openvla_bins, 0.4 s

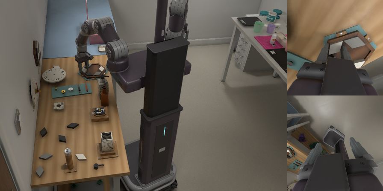R 239 -383 2113, -4 76 64, 97 18 -15, 94. L -432 -194 2214, -5 76 64, 75 -40 53, 43. Base. Camera 1336, 5 -76 -64

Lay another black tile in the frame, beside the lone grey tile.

128 128 128 128 128 128 255 130 119 96 128 128 128 18 128 128 128
